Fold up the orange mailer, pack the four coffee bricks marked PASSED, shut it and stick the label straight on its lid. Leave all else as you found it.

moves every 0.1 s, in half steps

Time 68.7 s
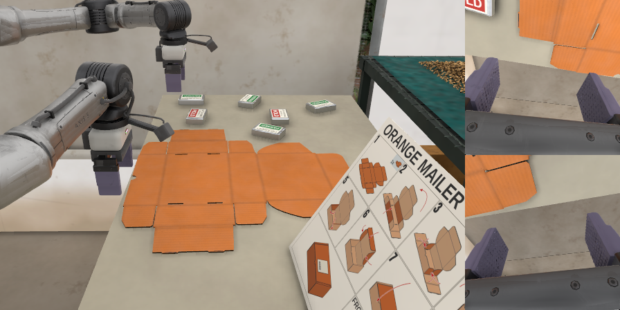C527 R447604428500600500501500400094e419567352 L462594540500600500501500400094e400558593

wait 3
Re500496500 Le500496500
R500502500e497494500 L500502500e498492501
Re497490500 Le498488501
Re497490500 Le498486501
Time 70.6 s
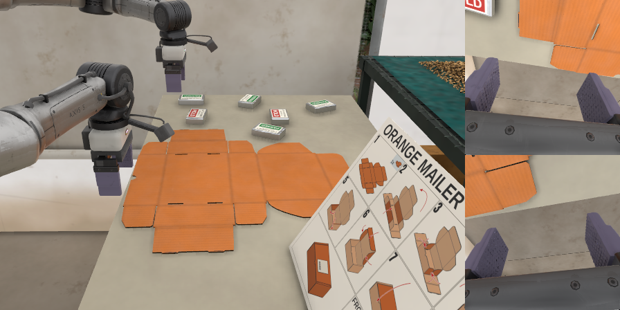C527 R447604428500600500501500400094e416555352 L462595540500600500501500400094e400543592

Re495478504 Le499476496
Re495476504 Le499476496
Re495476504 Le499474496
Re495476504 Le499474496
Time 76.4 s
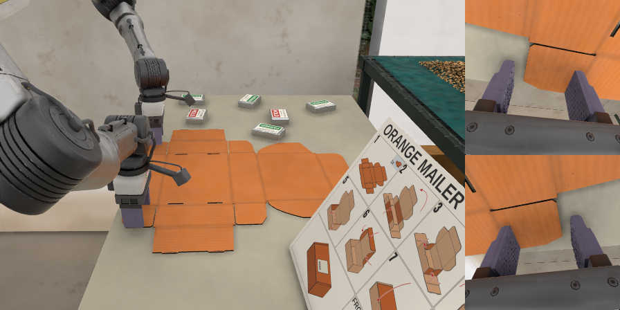C527 R452630436500600507500507400062e448555357 L447629526501600493511493401062e412546593

R502532499 L502532499
R499526498 L501528502
R500512500
hold
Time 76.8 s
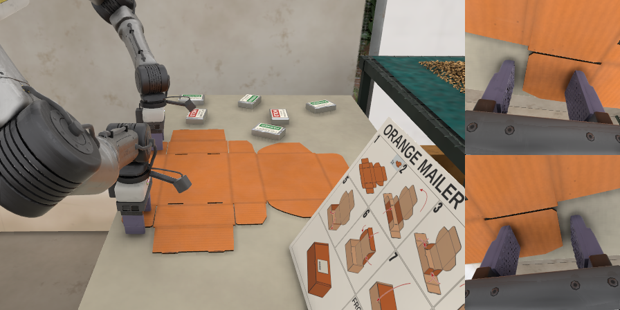C527 R452633436500600506500506400062e447556358 L448633526501600493511493401062e412548592

R500504500502500499500
hold
hold
R499504511 L501504489
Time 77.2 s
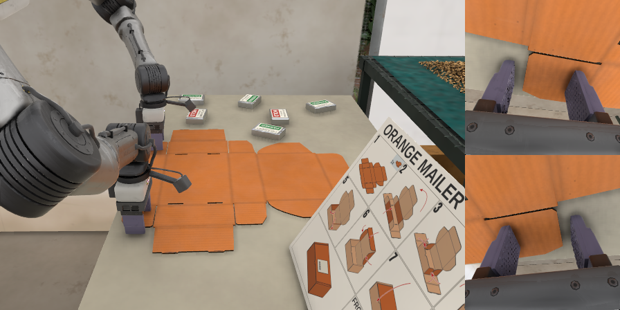C527 R452633436500600506500506400062e447556358 L448633526501600494511494401062e412548592

R499504521 L501504479
R499504521 L501502479e513504490
R500502513504500502500 L500502487497500502500
R499496508504500512500e511492504 L500498493496502511500
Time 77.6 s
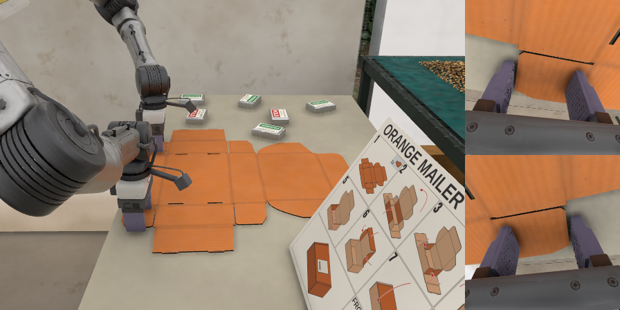C527 R452633439499600506500506400062e448557360 L448633524499600494511495401062e414549590

R499492508504498522500 L498492494494504522500
R499490506507492525500 L498490494491508525500
R499488506511488524500 L498488494487512525500
R496484505517488522500 L498482494480512520500
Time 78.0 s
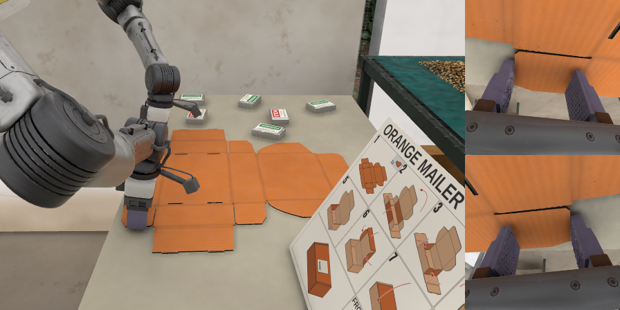C527 R452631439481598509505510401062e451555360 L447631523482598489506490401063e418547589

R496474508525490519500 L500474490474510515500
R498460514531494511500 L501462484468506507500
R500452523531500504500 L500454477468500502500
R498456537524504494500 L501456462477496493500
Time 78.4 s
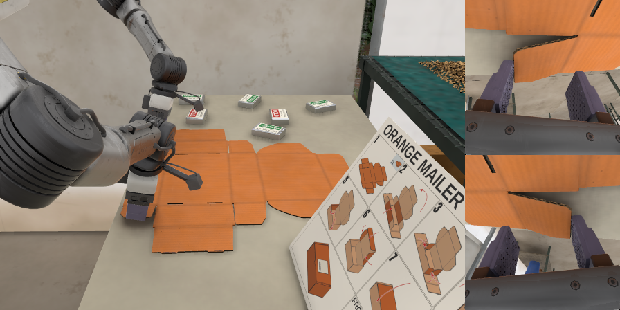C527 R452625440475594523505525403064e449551355 L447625523477594474505474403064e415544593

R496466551513504485500 L501466449489496486500
R496482566504504476500 L502482433499496478500
R494496583500504474507e516536561 L502498418502496473500
R492510597507500477500e515546572 L503512402498498474506
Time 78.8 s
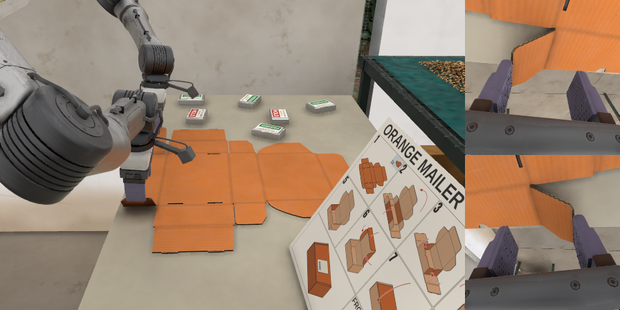C527 R452618445491598518502518402066e451552358 L448618517492598481509482402066e415543593

R501504494502498503500e495498491 L502502506495502504509
R503520468
hold
L497512525487504515500
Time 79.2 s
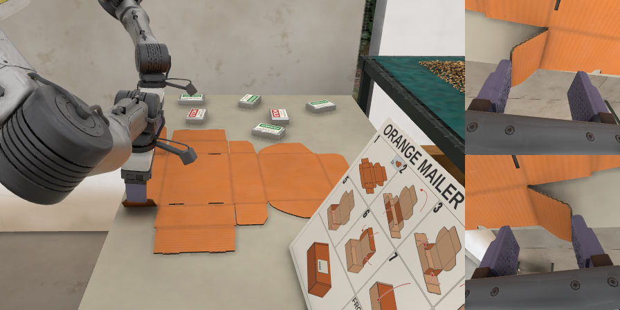C527 R453618444490598516501516401063e451552357 L449617514497599484509485402068e417546591

hold
hold
hold
R498496481513498497500 L499494516485504494500
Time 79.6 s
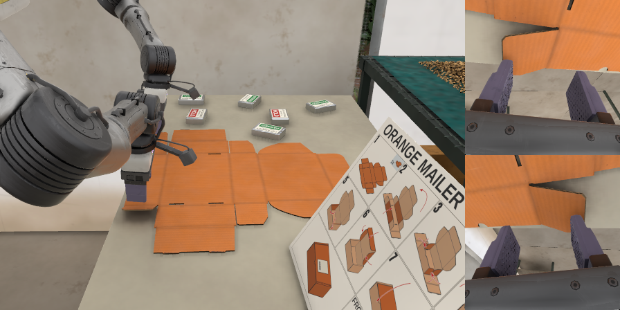C527 R452619445490598519502519402062e451552357 L448618518491597479509480402065e415544593

R498496461524496494500 L496496534476506488500
R496508455528496494500 L493508543472504486500
R498522464530500492500 L493524533471500489500
R502534486525504490500 L501534514474498490500
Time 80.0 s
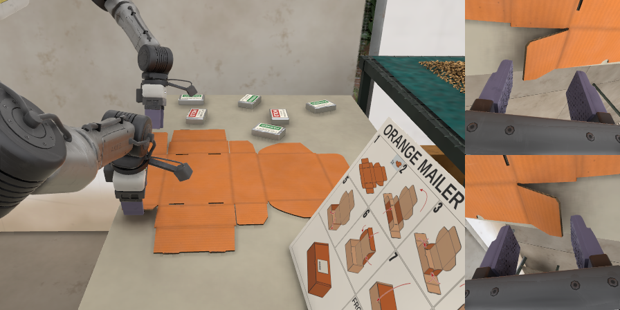C527 R452621437494592538505538408062e443548346 L447621525498592461504461408065e405540600

R500536507521504491500 L503536490480496490500
R498524527512502496500 L502524473488498494500
R498506534 L502506466
R501486534 L503486465
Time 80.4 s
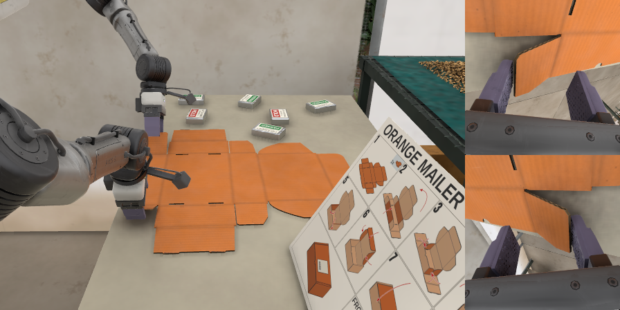C527 R452624442497590544505544411062e440552346 L448624520502589454504454411065e404543599

R500474533 L503472468
R498468534 L502468466
R498470540e521502524 L502470463e520500490
R497480542499496508500 L503480458502504509500
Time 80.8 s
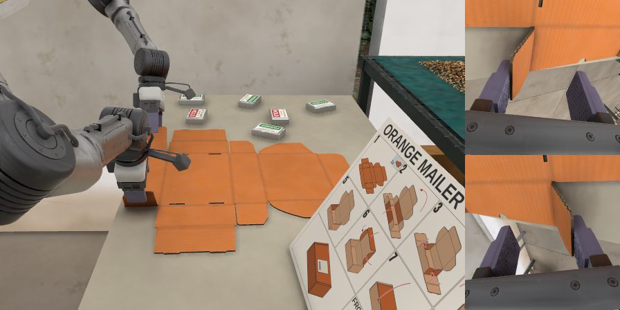C527 R451618449497590544505544410062e443553350 L448618513502589454504454411065e407544597

R498492547495492514500 L502490453504508515500
R499506551491498505500 L504506449509502505500
R496516554490504490500 L501516446511496491500
R493524553496506488500 L498522446504494489500
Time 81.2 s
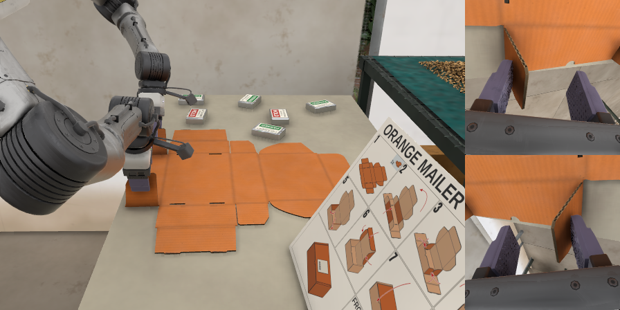C527 R451620460496592539505539408062e448557361 L449619503500592460504460408065e414548591

R495528549505502494500 L498526448495496494500
R498534540517500499500 L504534459482498496500
R500540530524500502500 L502540470476500498500
R498532514518500501500 L499532486482500499500
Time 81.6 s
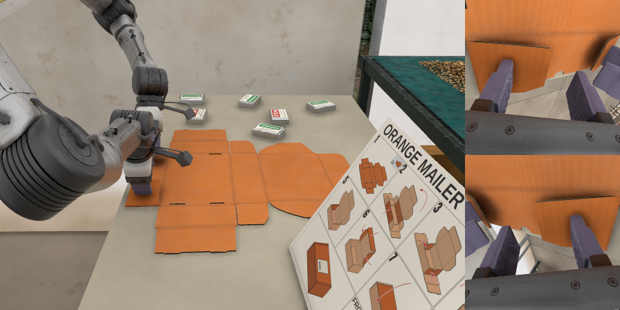C527 R451626467497588548505548412062e445563366 L449625495503587451504451413065e413555586

R498514504507500500500 L499514496494500499500
R499490496494500499500 L499490506506500501500e508490504
R502474483484500499500 L499472518516500501500
R508458458466500498500e534468494 L504458545534500502500
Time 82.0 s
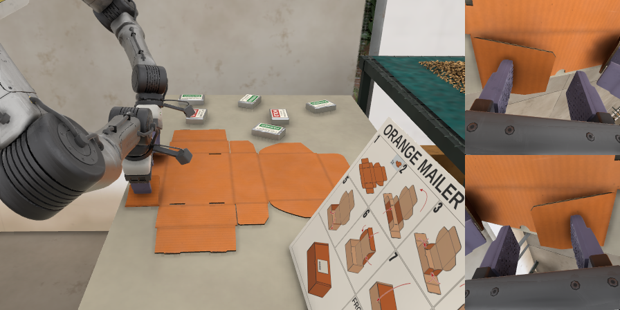C527 R451625466498589546505546411062e445563366 L449624496502588453504453412065e414553586

R521458436453500498500e544460499 L514458567550500502500
R555478430450502498500e546460505 L547480575550498502500
R584504435459506499500e539464508 L579502570540496502500
R607514445472506499500 L602514563527494502500
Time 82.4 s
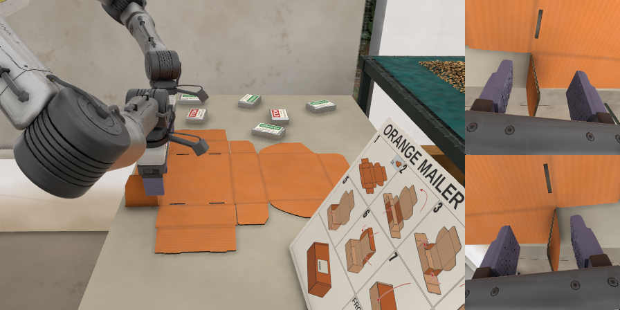C527 R463621452499599514503514401062e454555366 L460620512501599485507485401065e421548587

R616512454484504499500 L611512556516496501500
R620508456492504499500 L614510556508496501500
R620508456 L616508555
R621512460497502500500e524476512 L615512550503498500500e544488469
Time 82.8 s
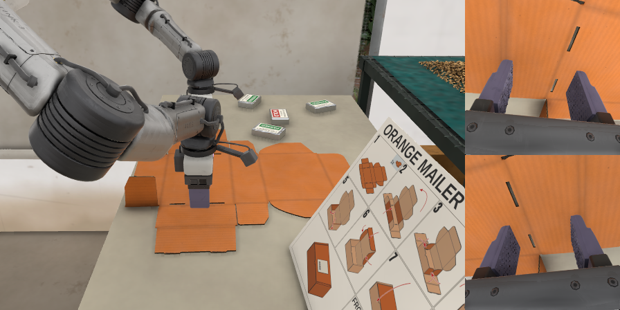C527 R487623443500600509501509400062e459550367 L483623523500599490509490401065e429545582

R618518467e527484525 L616518542e550494457
R613532483e525498546 L612532527e552508437
R599542494e521508560 L601542516e550518424
R560532499 L560532506
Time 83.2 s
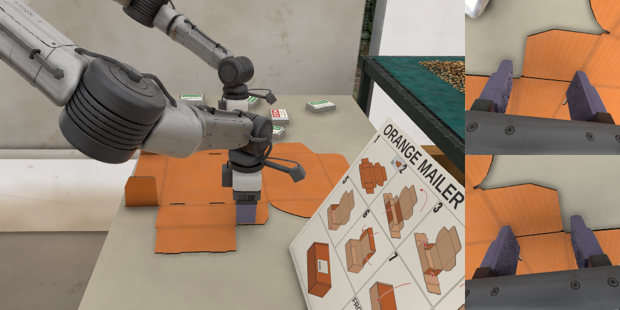C527 R507629440499600508501508400062e464549375 L503628528500600490509490401065e439546570

R524512502 L524514502
hold
hold
R499500498500502500500
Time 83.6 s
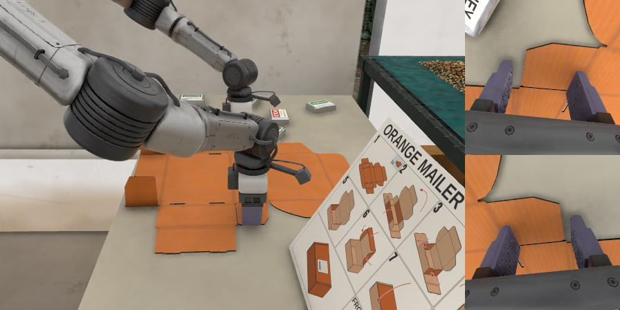C527 R510630440500600508501508400062e464549378 L506630528501600491509491401065e441547567

hold
R501510502 L500508497502498499500
R502524503 L502522493
R502526509 L503524488
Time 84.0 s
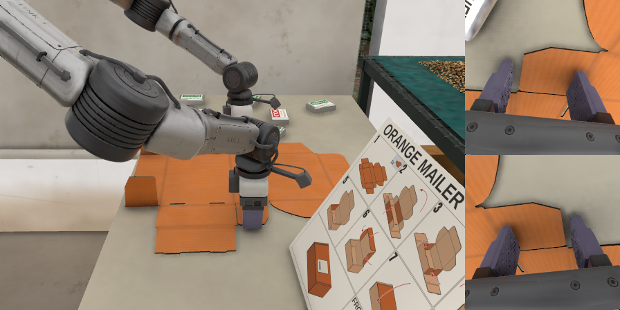C527 R511633440500600508500508400062e464550379 L506633527501600491510491401065e441548565

R501514512 L502514483
R499506516 L501504484500500500500
hold
R497502510502498506500 L500500493496500505500
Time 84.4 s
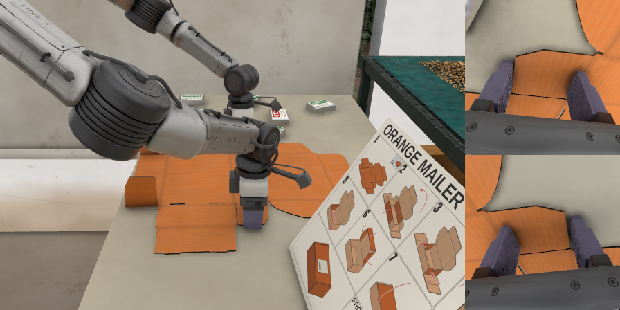C527 R511633441500600506499506400063e464551381 L506633526501600493511493401066e442549563

R499496508503496518500 L499496496495502516500
R497492510505492526500 L498492494494506525500
R496492505508488527500 L497490492491512525500
R495486506516486523500 L497486492484514522500
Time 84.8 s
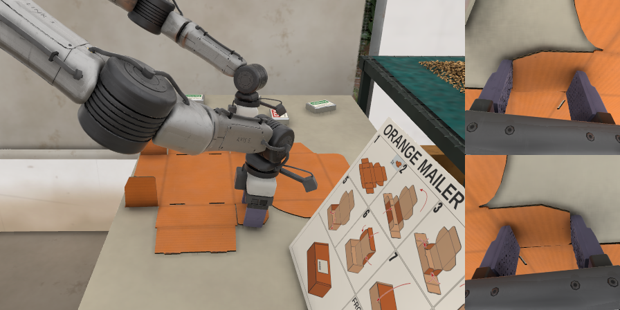C527 R510632442483598509504509401063e466551386 L506632525485598489506490401066e445548558

R496478508523488520500 L497478492476512518500
R497468512528494514500 L499466488471508512500
R499456518530498507500 L501456482468502504500
R498450527534498504500 L500452474466500501500
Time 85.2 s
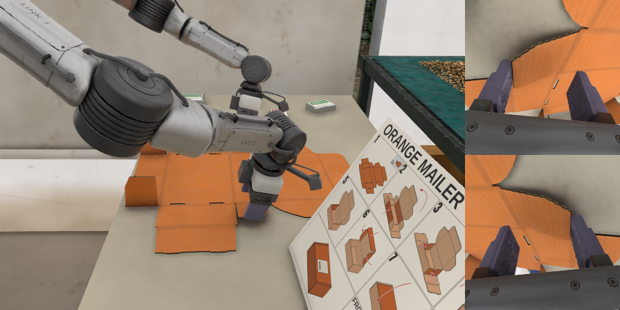C527 R510625443475593525505527404063e465550383 L506624524478593472505472404066e446547559

R496450534537498502500 L500452467463502498500
R495460539533498500500 L498458464468502497500
R497468535522500496500e497498490 L499466466478500494500
R497482542510506490500e500496497 L501482459491494489500
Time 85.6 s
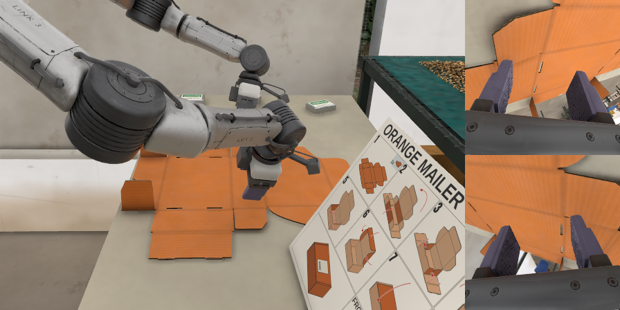C527 R510617450476587542507545411062e464550379 L506617517480587455503454411065e443548563

R500498546499514478500 L506500452503486478500e486502518
R499512551494516472500 L504514449510484474500e488506514
R496518554489514473500 L500518447513486475500e495506504
R497520555493508480500 L502520448508490481500
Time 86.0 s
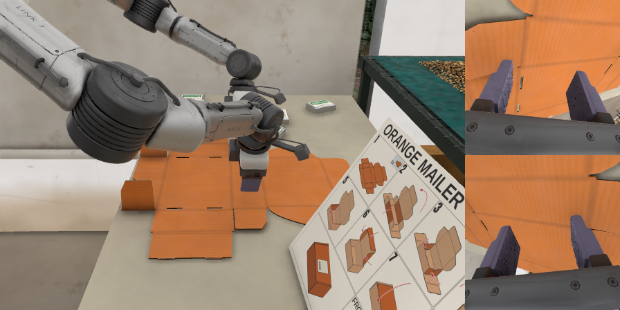C527 R509619459493592540505540408062e464551380 L506619508497591459505459409065e441549565

R499522554501504492500 L505520448500496490500
R499532544512502499500 L503530455488500497500
R497540532521500501500 L502538463479500499500
R497536520521500501500 L499538478479500499500
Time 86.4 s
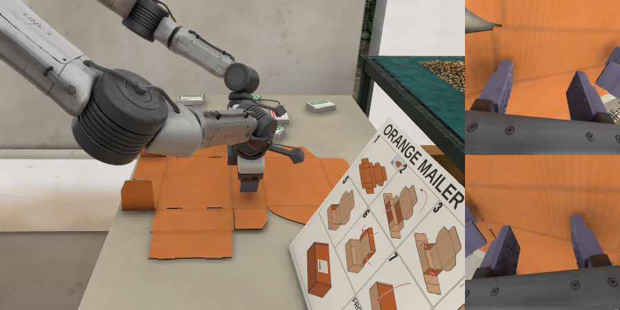C527 R509626469497588547505548412062e462556388 L507626498503587452504452413065e441554559

R499524511513500500500 L500524490
R502498499502500499500 L501500502500500500500
R503478488490500497500 L503474513510500500500
R500462467473500498500 L496460534526500500500
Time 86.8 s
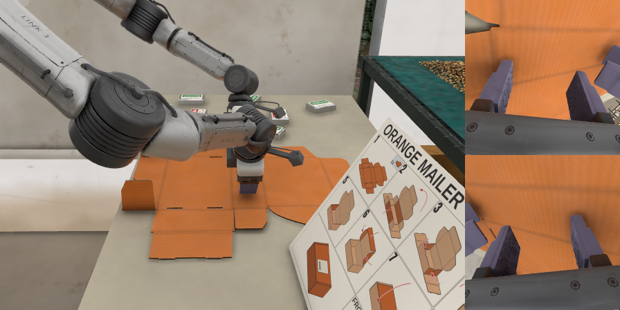C527 R509625468498589546505546411062e461557387 L507624499503588453504453412065e440555558

R493454442453500498500 L486456561547500502500
R470466422446502499500e524450459 L462470575554498504500
R435492419453504498500e504470449 L427494572546494505500
R412516412467506500500e483488432 L403516575532494503500
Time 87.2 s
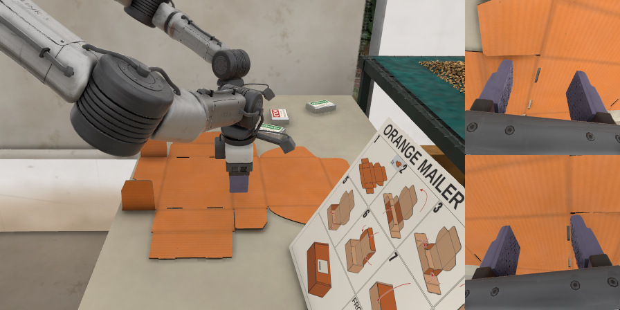C527 R503620456500598518504518402062e465549379 L500619511502598482507482402065e440546569

R415522399480506500500 L407522592520496503500e447484579
R440516382490504500500 L430518612508496501500e438482580
R459512372496502501500 L449512620503496500500e434476578
R463524377 L451524613501498502500
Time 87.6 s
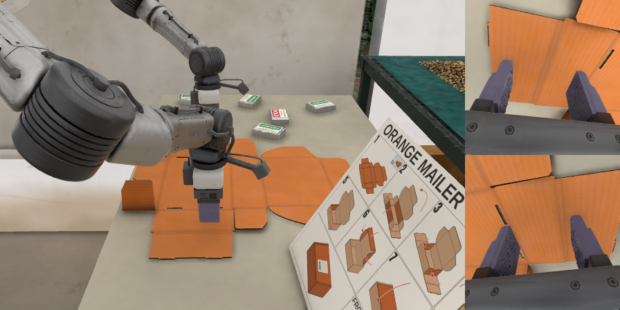C527 R490623433501600508501508400062e457546360 L484623532502600491510491401065e428542585

R458544396498502501500 L449544597
R465544431 L457546566501500502500
R481524469 L479526531
hold
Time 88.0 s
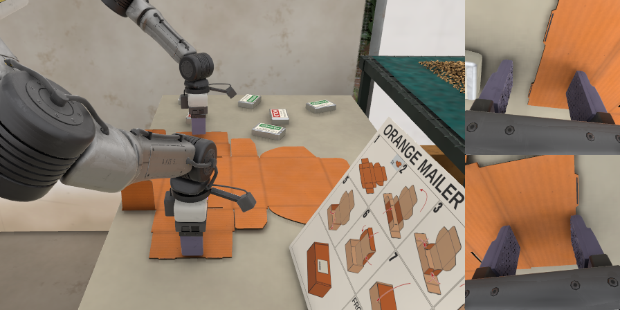C527 R482631418500600508500508400062e450546350 L475631547501600491510491401065e419542592

hold
hold
hold
R500502500
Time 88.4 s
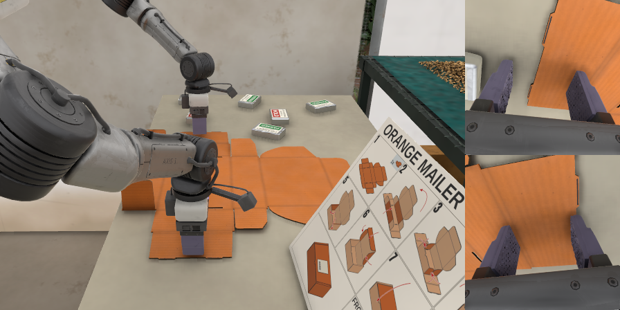C527 R483630418500600508500508400062e450546350 L476630547501600492510492401065e419542592

R500502500 L500500500
L499500498
hold
hold
hold
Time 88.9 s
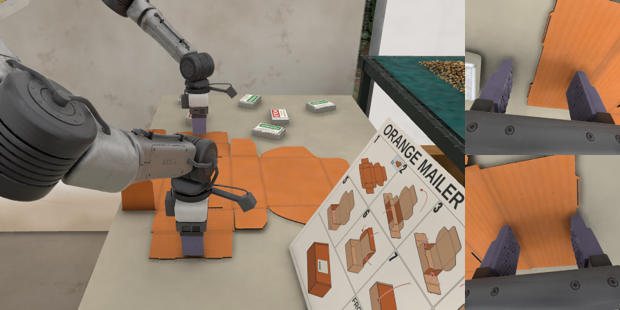C527 R483631418500600508500508400062e450546350 L476630546501600492510492401065e419542592

R527476509498502501500 L528482474502502499500
R556456520498504501500 L557464446
R584458536499504498500 L586462428502502499500
R588482548 L593476431501502502500e576504431
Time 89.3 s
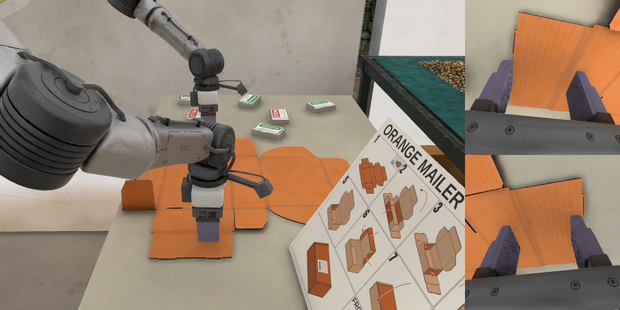C527 R492624421500600507498507400062e454544354 L486625538501600492509492401065e427543586

R580498562 L593492434e579506419
R576504560 L594500438
R561522544 L578522450
R538540526e514516555 L552540465
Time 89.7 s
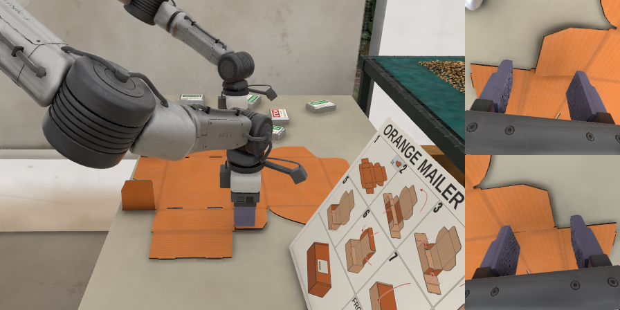C527 R507625432500600507498507400062e462547370 L503625526500600493508493401065e441545568

R513536510e507510532 L519536485
hold
L501502502
hold
